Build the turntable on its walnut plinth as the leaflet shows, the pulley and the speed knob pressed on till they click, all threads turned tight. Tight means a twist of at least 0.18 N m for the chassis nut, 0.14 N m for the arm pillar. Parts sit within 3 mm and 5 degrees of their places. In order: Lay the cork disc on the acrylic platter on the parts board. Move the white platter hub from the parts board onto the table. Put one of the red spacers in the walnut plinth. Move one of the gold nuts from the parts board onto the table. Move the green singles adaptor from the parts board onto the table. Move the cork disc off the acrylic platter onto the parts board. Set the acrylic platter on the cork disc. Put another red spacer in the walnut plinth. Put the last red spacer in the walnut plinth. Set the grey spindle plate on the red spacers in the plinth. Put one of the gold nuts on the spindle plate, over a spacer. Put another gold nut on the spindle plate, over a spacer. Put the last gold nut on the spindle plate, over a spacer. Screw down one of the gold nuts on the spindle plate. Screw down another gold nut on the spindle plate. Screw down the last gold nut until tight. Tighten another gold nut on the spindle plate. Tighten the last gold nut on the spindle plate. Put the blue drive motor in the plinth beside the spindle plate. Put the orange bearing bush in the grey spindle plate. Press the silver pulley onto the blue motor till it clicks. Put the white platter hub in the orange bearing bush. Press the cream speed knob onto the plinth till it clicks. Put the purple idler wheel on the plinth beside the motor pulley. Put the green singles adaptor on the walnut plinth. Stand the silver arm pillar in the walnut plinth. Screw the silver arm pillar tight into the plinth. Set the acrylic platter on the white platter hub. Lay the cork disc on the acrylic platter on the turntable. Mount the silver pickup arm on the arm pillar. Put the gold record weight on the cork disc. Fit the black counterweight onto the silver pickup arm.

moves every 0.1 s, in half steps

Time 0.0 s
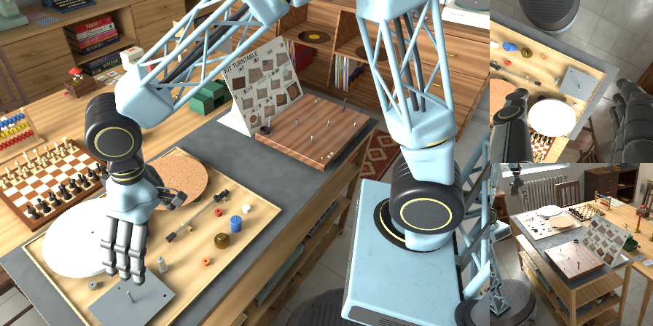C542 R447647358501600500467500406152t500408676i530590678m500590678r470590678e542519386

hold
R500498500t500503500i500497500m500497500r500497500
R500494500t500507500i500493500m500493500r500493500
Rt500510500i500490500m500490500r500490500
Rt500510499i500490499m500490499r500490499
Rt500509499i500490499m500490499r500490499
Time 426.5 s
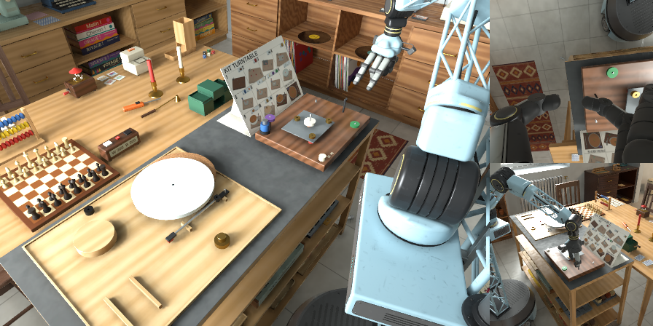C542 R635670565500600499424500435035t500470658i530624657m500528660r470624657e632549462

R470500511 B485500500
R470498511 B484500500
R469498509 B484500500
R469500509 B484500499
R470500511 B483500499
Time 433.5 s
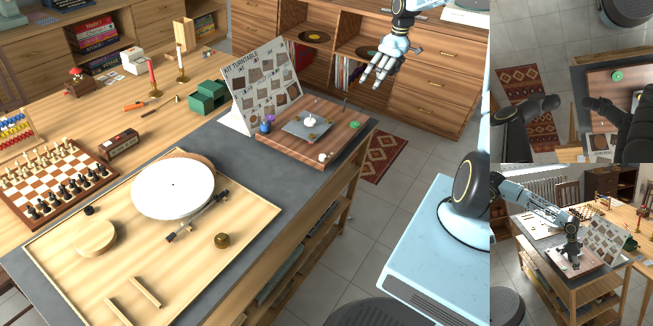C542 R641669565500600499422500438035t500470658i530624657m500528660r470624657e659550460

R445500498501492502500 B501500480
R445500498501492502500 B501500480
R443500499500492500500 B500500480
R440502499500492500500 B500500479
R442500497500492500500 B501500478
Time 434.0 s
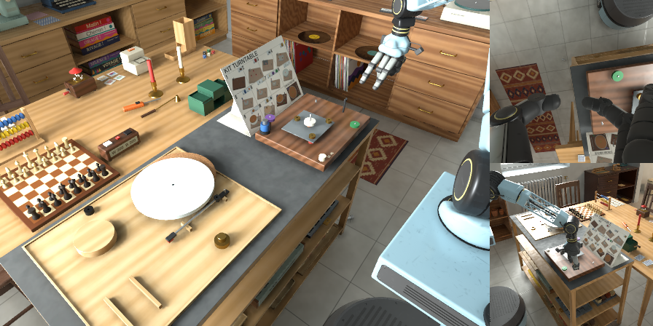C542 R642669565500600500422500438035t500470658i530624657m500528660r470624657e660549460

R442500497500490500500 B501500478
R438502498500490500500 B500500478
R438500498501492502500 B500500478
R439500497501492502500 B500500477
R438500498498490501500 B500500477
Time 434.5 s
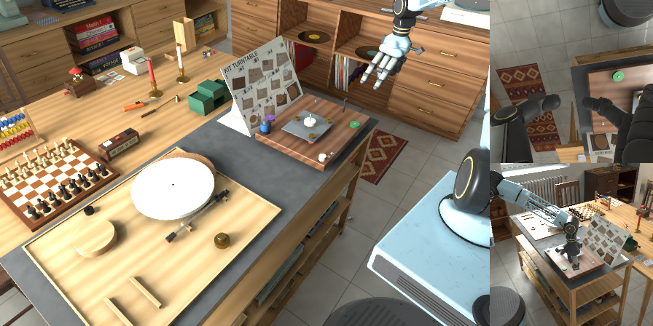C542 R642669565500600500422500438035t500470658i530624657m500528660r470624657e662548460

R436502499498490501500 B500500477
R436502499500492500500 B500500476
R435500498500492500500 B500500476
R433500496500490500500 B500500476
R432500498501490502500 B500500476
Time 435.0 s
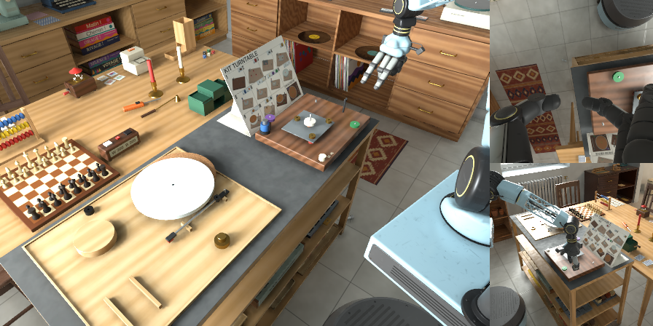C542 R643670565501600499422500438035t500470658i530624657m500528660r470624657e663548460

R432500498501490502500e468520528 B500500475
R432500498500490500500e468522528 B500500475
R433502499500490500500 B500500475
R429502500500490500500 B500500475
R429500497500490500500 B500500475
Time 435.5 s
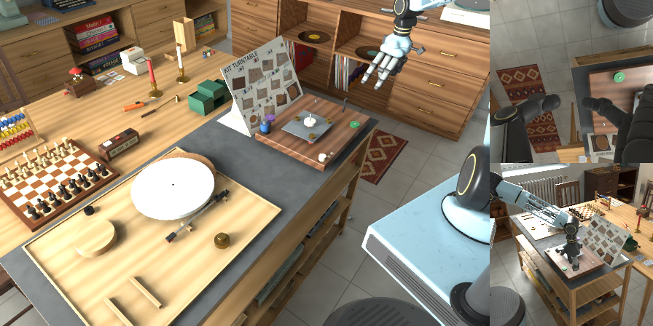C542 R643670565501600499422500438035t500470658i530624657m500528660r470624657e666548461

R429500497501490502500 B500500475
R429500497501490502500 B500500475
R429500497500490500500 B500500475
R428500498500490500500 B500500474
R429500497500490500500 B500500474
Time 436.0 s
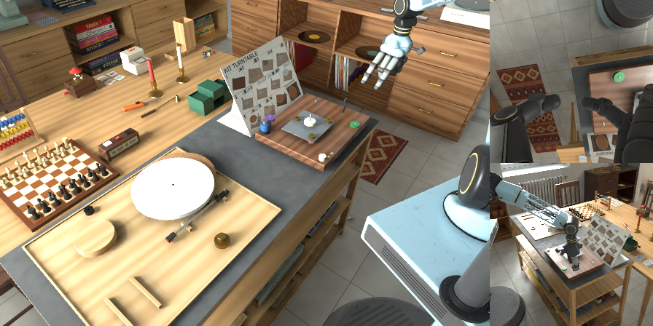C542 R644669565501600500422500438035t500470658i530624657m500528660r470624657e667548461

R429500497500490500500 B500500474
R428502498501490502500 B500499474
R424502501501490502500 B500499474
R421504506498490501500 B500499475
R416508513497490500500 B500499476
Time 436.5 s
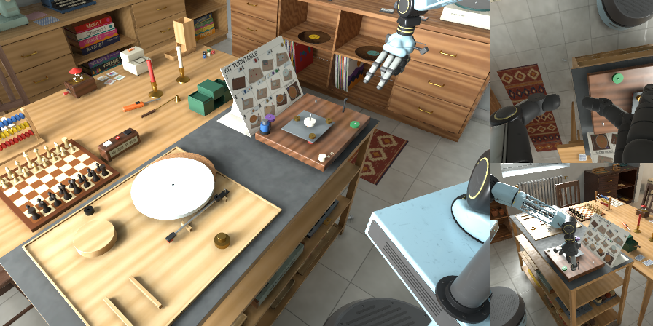C542 R644669564500600500421500438035t500470658i530624657m500528660r470624657e668550463

R416512510499490498500 B500499474
R428500498500490500500 B500499473
R432494498501490502500 B500499472
R427500501501490502500 B500499473
R423500499500490500500 B500499474
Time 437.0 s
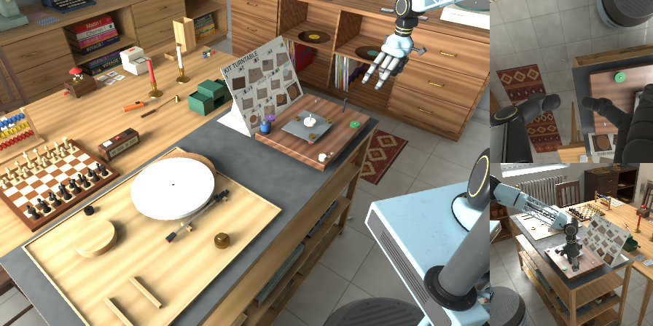C542 R645670565500600500421500439035t500470658i530624657m500528660r470624657e670551464

R422498498500488500500e474504513 B499499474
R424500501500488500500 B499499473
R427500501500490500500 B500499473
R424498501500490500500 B500499473
R420500499500490500500 B500499474
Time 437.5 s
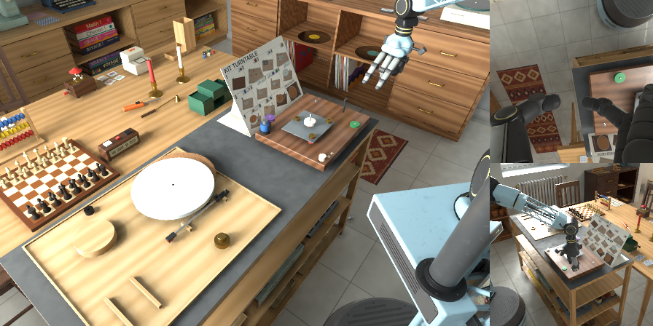C542 R645670565501600500421500438035t500470658i530624657m500528660r470624657e672551465

R422500498500490500500 B500499474
R424498501501490502500 B500499474
R424500501501490502500 B500499474
R426500500500490500500 B499499472
R429500500500490500500 B498499471
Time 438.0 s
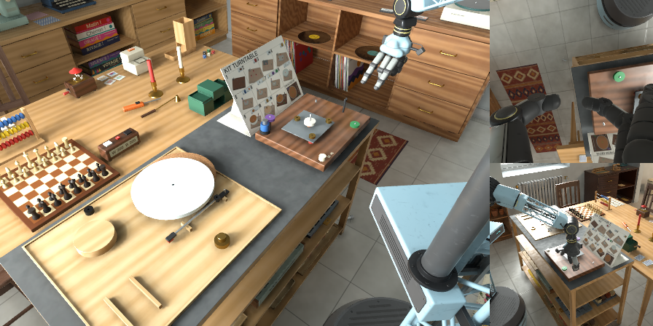C542 R643670565501600500421500438035t500470658i530624657m500528660r470624657e673551465

R432498500500490500500 B498499470
R432498500500490500500 B499499471
R429500500500490500500 B499499472
R422500501500488500500 B499499473
R420498499500488500500e474506515 B500499473
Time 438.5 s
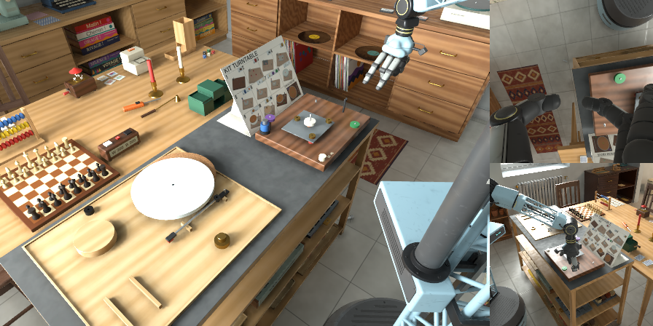C542 R645669565501600500421501438035t500470658i530624657m500528660r470624657e675552465

R422500501500490503500 B500500474
R424502501500490503500 B501500476
R419500500500490500500 B501500477
R422500501500490500500 B500500477
R423502499500490500500 B500500477
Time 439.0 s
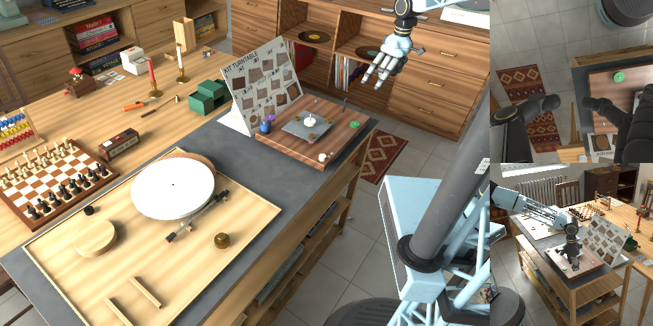C542 R644670565500600500421500439035t500470658i530624657m500528660r470624657e678553465

R430498499500490500500 B500500476
R434498501500490500500 B500500476
R432500500500490500500 B500500476
R432500500500490500500 B500500476
R432500500500490500500 B500500477
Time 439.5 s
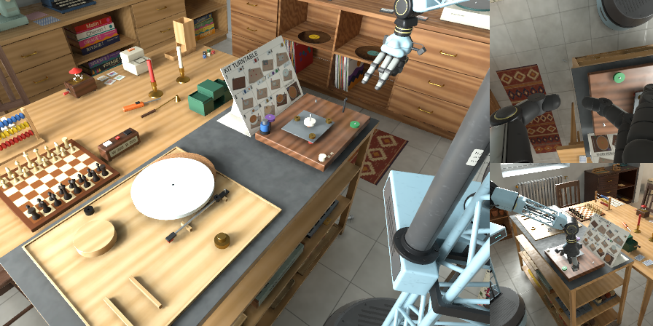C542 R644670565501600499421500438035t500470658i530624657m500528660r470624657e679553466

R429500500501490502500 B499500477
R432498500501492502500 B499500477
R433498499500492500500 B500500477
R437500501500492500500 B500500477
R434502501500490500500 B500500478
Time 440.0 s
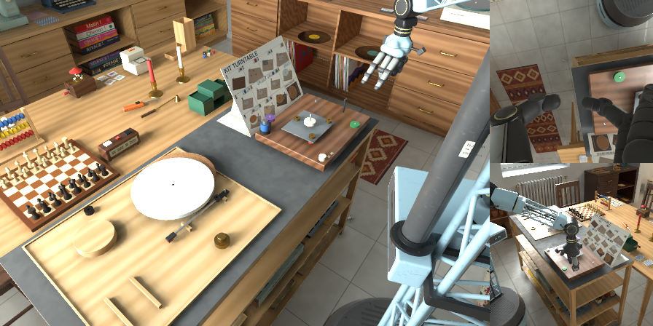C542 R644670565500600500421500439035t500470658i530624657m500528660r470624657e680554466

R433498499500490500500e477508513 B500500478
R435498498500490500500 B500500478
R439502500500492500500 B499500479
R436500499501492502500 B500500479
R436498499500492500500 B500500479
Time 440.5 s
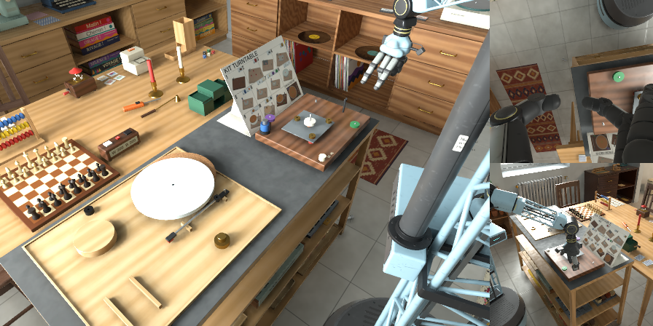C542 R643670565501600500421501438035t500470658i530624657m500528660r470624657e681555466

R442500500498492501500 B500500480
R439500500498492501500 B500500480
R440500499500492500500 B500500480
R444500500500492500500 B499500481
R444500500501492502500 B499500481
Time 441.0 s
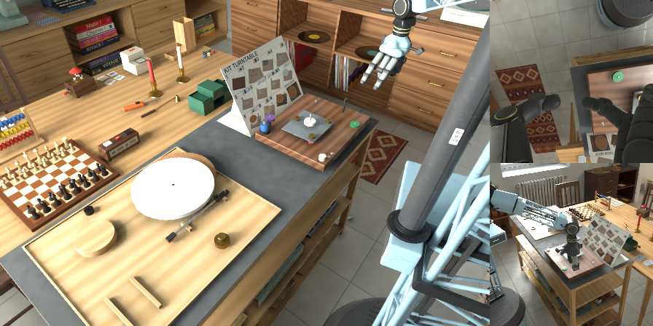C542 R642670565500600499422500438035t500470658i530624657m500528660r470624657e682556466

R444498500501492502500 B500499481
R446500499500492500500 B500500481
R446500499500492500500 B500500482
R446498499500492500500 B500500482
R450498501500492500500 B500500483
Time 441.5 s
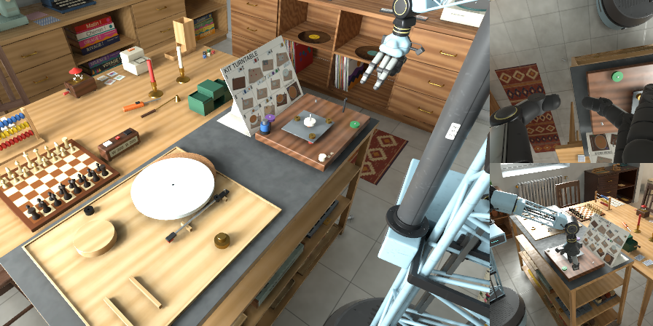C542 R642670565500600499422500438035t500470658i530624657m500528660r470624657e683556466

R450500501500492500500 B500499484
R448500498500494500500 B500499484
R450498498500494500500 B500499484
R454500500500494500500 B500499484
R456500502501494502500e487506510 B500499485
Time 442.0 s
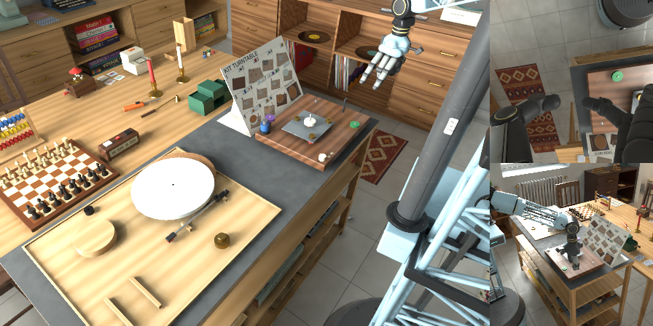C542 R642670565500600499422500438035t500470658i530624657m500528660r470624657e683557467

R456500499501494502500e487506510 B500499485
R455500497500494500500e482502509 B500499486
R455500497500494500500e479502509 B500499487
R453500499500494500500e479502509 B500499488
R459500499500494500500 B501499489
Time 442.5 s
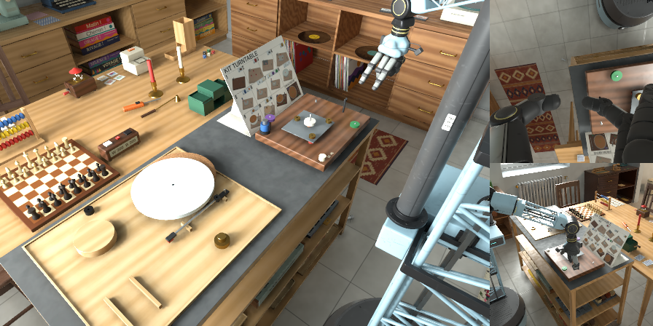C542 R641670565500600500422500438035t500470658i530624657m500528660r470624657e684558466

R460498501500494500500 B501499490
R460500501500494500500 B501499491
R459500499500494500500 B501499491
R463500498500494500500 B501499491
R470500498 B500499491
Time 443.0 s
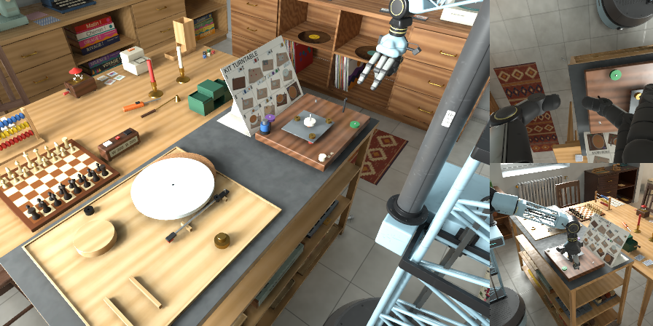C542 R639670565500600499423500436035t500470658i530624657m500528660r470624657e684559467

R473498498500496500500 B500499490
R474498500 B499499489
R477500500500496500500 B499499490
R474500500 B499499489
R479498499501498502500 B499499489
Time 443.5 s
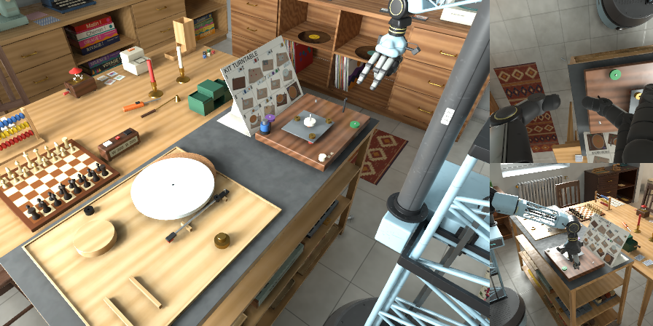C542 R639670565501600499423500437035t500470658i530624657m500528660r470624657e684559468

R482500499501498502500 B499499490
R479500499500496500500 B499499491
R474498500500496500500 B499499492
R473500501500496500500 B499499493
R477498500500496500500 B500499493
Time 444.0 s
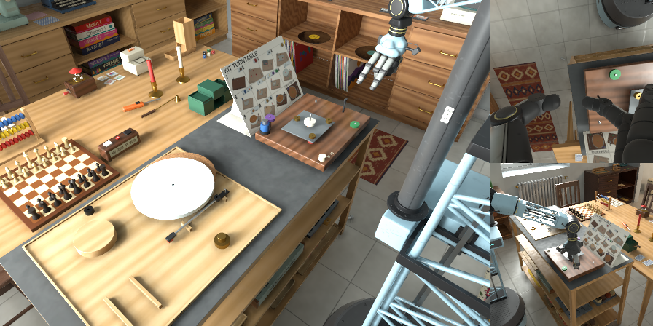C542 R639670565500600500423500436035t500470658i530624657m500528660r470624657e684559467

R482500499 B500499494
R484500500500498500500 B500499496
R479498499500498500500 B500499496
R482498499500498500500 B500499496
R487500500500498500500 B500499497
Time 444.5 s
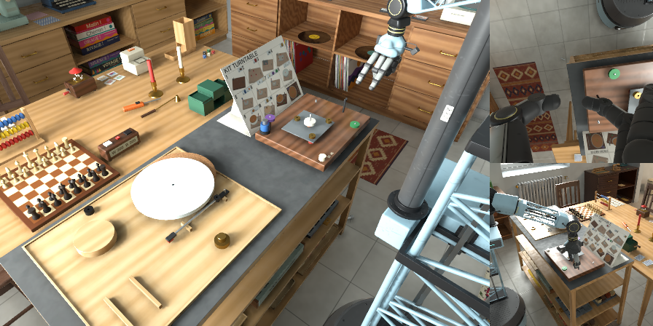C542 R638670565500600499423500436035t500470658i530624657m500528660r470624657e684560467

R492500499 B500499498
R492500499 B500499498
R493500501500498500500 B500499498
R494498499
R493498498
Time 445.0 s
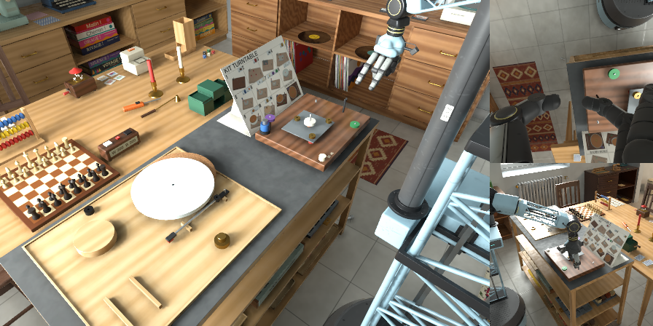C542 R637670565500600499423500436035t500470658i530624657m500528660r470624657e683560468

R490500497
R489500499
R492500499500498500500
R493498498 B501499500
R495498497 B502499500
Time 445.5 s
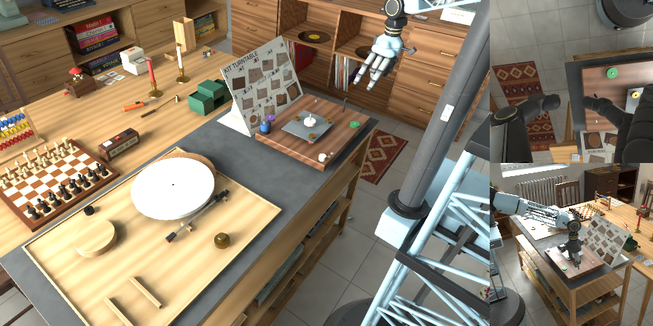C542 R635669565501600500424500435035t500470658i530624657m500528660r470624657e682560468

R496500498 B503499500
R495500497 B503499501
R493500495 B503499501
R493500495 B503499501
R495500494 B503499501
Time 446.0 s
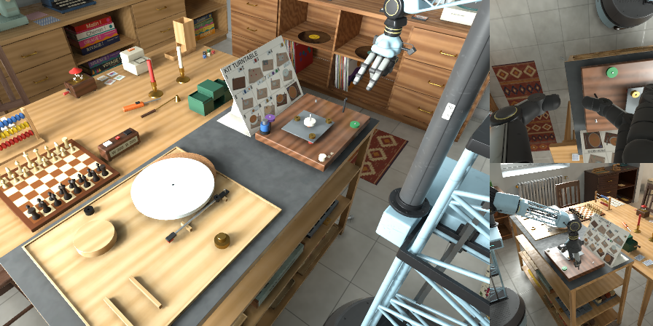C542 R635670565501600500424500435035t500470658i530624657m500528660r470624657e683559469

R495500494 B504499501
R494498492 B505499500
R495500494 B505499501
R494500492 B505499501
R490500490 B506499501
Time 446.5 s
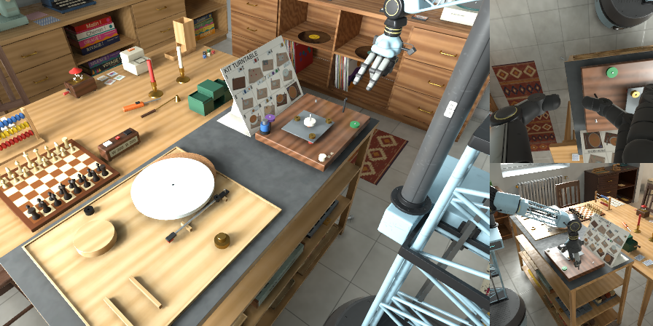C542 R635670565501600500424500435035t500470658i530624657m500528660r470624657e684558470

R491498489 B507499501
R493500491 B507499501
R490500490 B507499502
R486498488 B508499503
R486498488e503498498 B509499503
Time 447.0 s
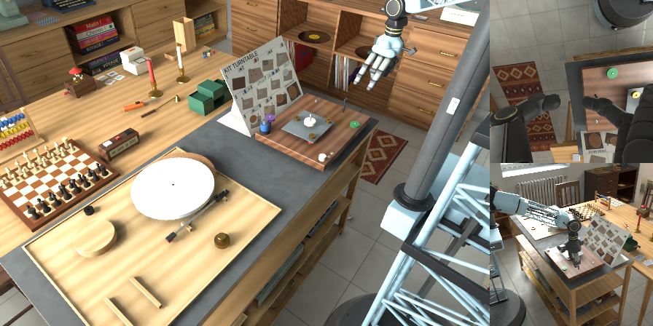C542 R636670564501600500423500436035t500470658i530624657m500528660r470624657e686556471

R486500488501498502500e503498498 B510499505
R483500488e498496497 B510499507
R477498487500498500500 B510499507
R478498485 B510499507
R485500484 B510499506
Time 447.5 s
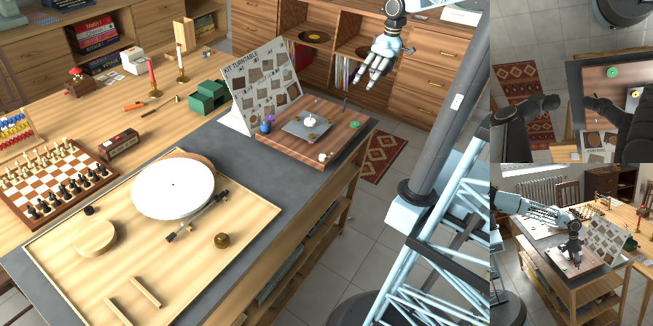C542 R634670565500600500424500435035t500470658i530624657m500528660r470624657e689555474

R488500484 B509499506
R489500486 B509499504
R489498486 B509499503
R493500485500502500500 B510499502
R489500483 B511499502
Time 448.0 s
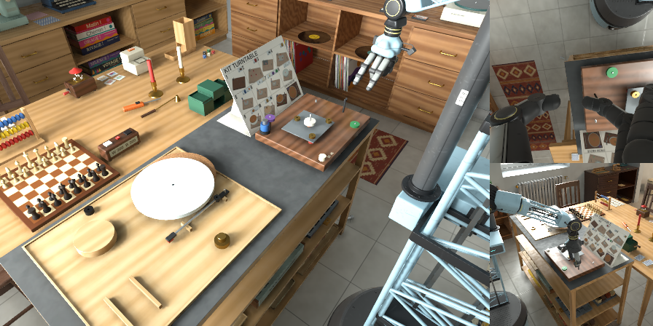C542 R635670565501600500424500435035t500470658i530624657m500528660r470624657e691553477

R486498483 B512499503
R484500482 B512499504
R480500480 B512499504
R480500480 B512499503
R482498481 B513499503
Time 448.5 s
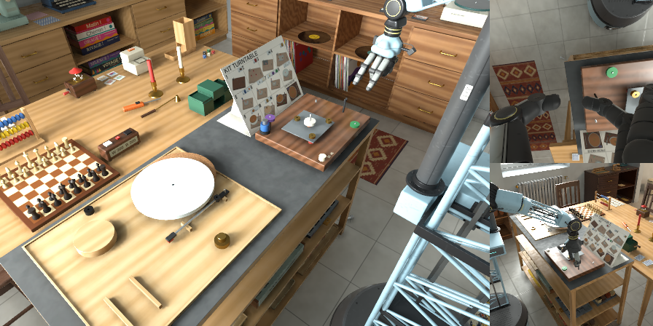C542 R635670565501600500424501435035t500470658i530624657m500528660r470624657e694550480

R482498481 B514499503
R480498480 B514500504
R477500480 B514500505
R477500477 B514500504
R484500480 B514500503
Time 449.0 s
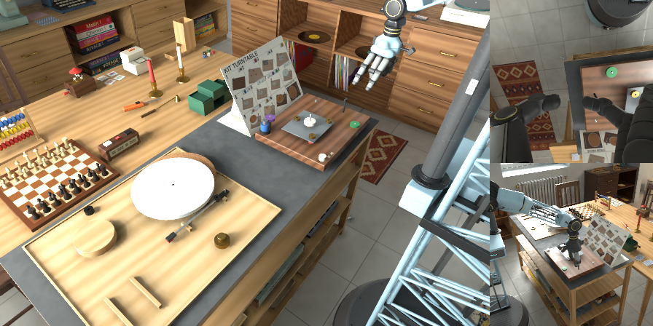C542 R634670565501600500424501435035t500470658i530624657m500528660r470624657e697548483

R484498480 B515500503
R478498479 B515500503
R478500479 B515500504
R477500477 B515500504
R479500476 B516500504
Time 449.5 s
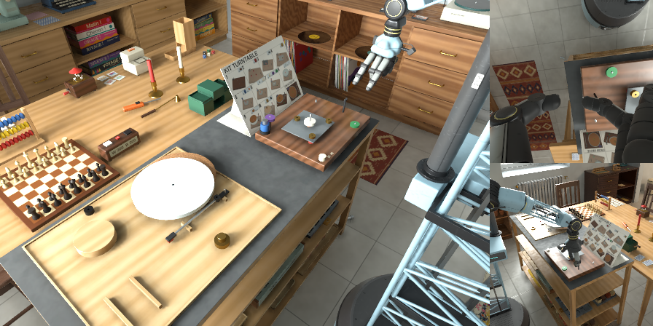C542 R634670565501600500424501435035t500470658i530624657m500528660r470624657e700545487

R480500478 B516500503
R480498478 B516500503
R476498476 B516500503
R476498476 B517500503
R477500477e497496500 B517500503
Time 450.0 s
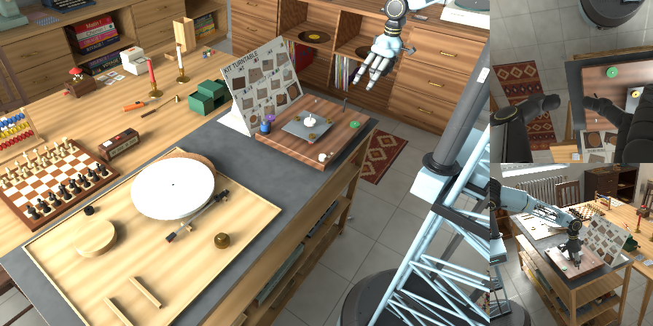C542 R635669565501600500424501435035t500470658i530624657m500528660r470624657e703543492

R479500476e497498500 B517500504
R477500475e492494496 B517500504
R473500473e488492494 B517500503
R476500476e489492496 B517500503
R477500475e489492496 B517500503
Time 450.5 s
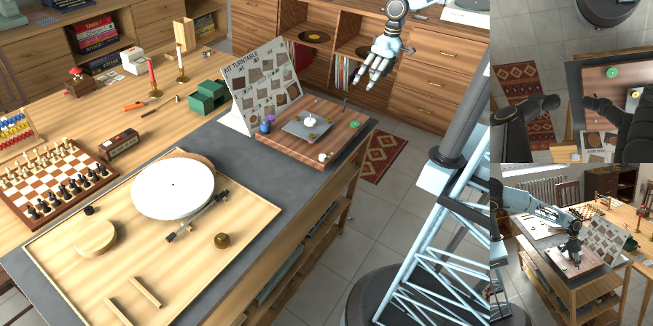C542 R634670565501600500424501435035t500470658i530624657m500528660r470624657e707541498

R476498476e488492494 B518500503
R475498474e488492494 B518500502
R477500475e488492494 B518500503
R476500473e488492494 B518500503
R475500474e486494496 B518500503
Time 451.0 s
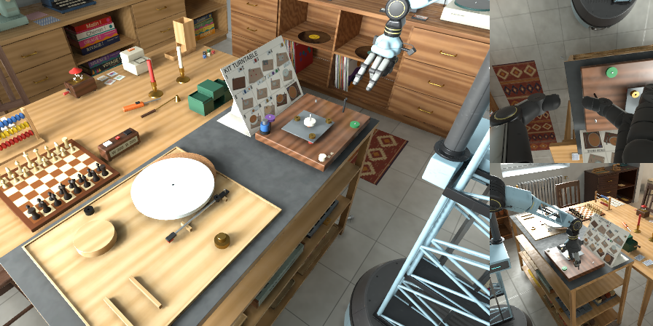C542 R635670565501600500424501435035t500470658i530624657m500528660r470624657e710539503

R475500474e486494496 B518500502
R475498474e486494496 B518500502
R477498475e488492494 B518501502
R475498474e486494496 B518501502
R473500473e485494494 B518501501
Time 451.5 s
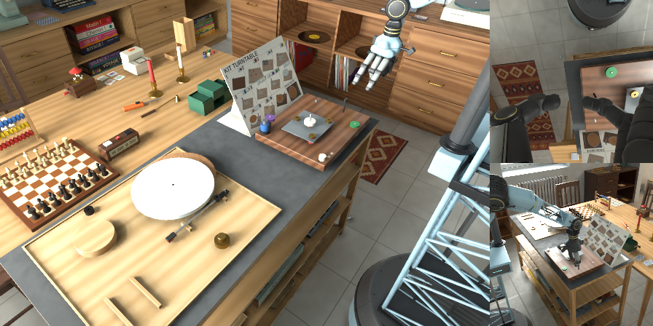C542 R634670564501600500424501435035t500470658i530624657m500528660r470624657e713537508

R477500475498500501500e485494494 B518501501
R480500475e488494494 B519501500
R477500475e488494497 B519500500
R477500475 B518500499
R476498473 B518500500
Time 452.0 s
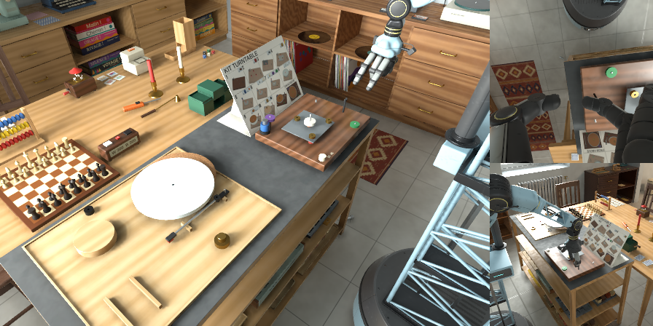C542 R635670565500600500424500435035t500470658i530624657m500528660r470624657e715535514

R475498471 B518500500
R475500474 B518500500
R475500474 B518500500
R473500473 B519500500
R476500473 B519500500
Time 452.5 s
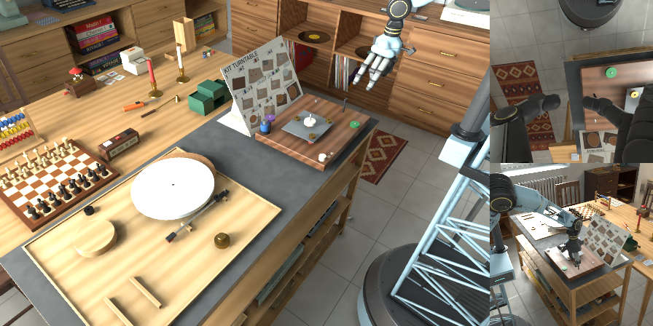C542 R635670565500600500424500435035t500470658i530624657m500528660r470624657e717534520

R476500473 B518500500
R475498474 B518500500
R473498473 B518500500
R476500476 B518500500
R477500475 B517500500
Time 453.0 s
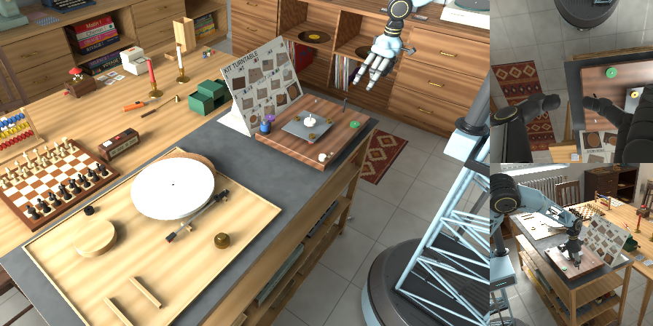C542 R635670565500600500424500435035t500470658i530624657m500528660r470624657e719533525

R476498473 B517500500
R476498473 B517500500
R476500476 B518500500
R476500476 B517500500
R477500475 B517500500
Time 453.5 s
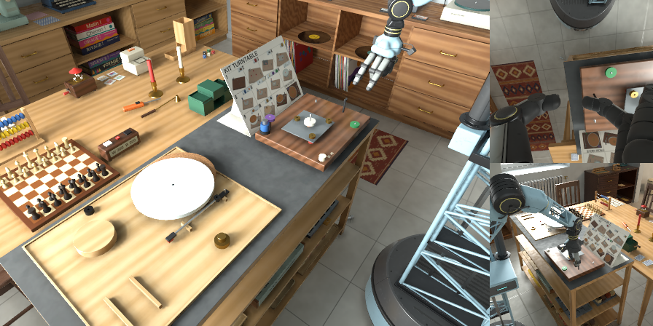C542 R634670565500600500424500435035t500470658i530624657m500528660r470624657e721532531

R477500475 B517500499
R479500476 B517500500
R477500477 B516500500
R476498476 B516500500
R476498476 B516500500
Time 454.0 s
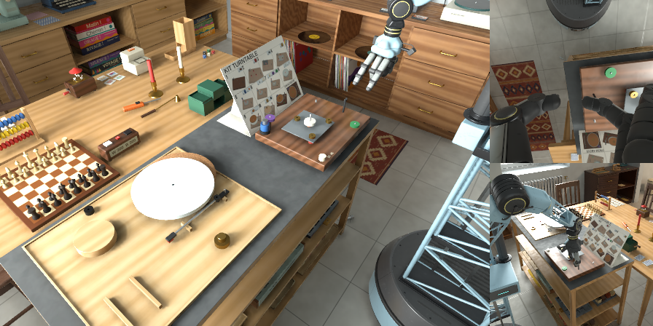C542 R634670564500600500424500435035t500470658i530624657m500528660r470624657e723532536

R480500478 B516500500
R480500478 B516500500
R480498478 B516500500
R480498478 B515500500
R480500478 B515500499
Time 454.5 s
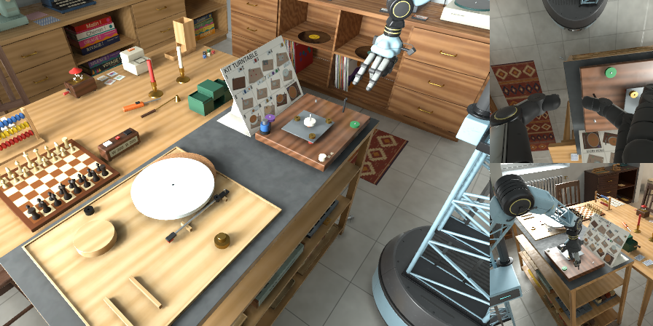C542 R634670565501600500424500435035t500470658i530624657m500528660r470624657e724532541

R481500479 B515500499
R486498478 B514500499
R486496476 B514500499
R483496472 B514500500
R484498477 B514500500
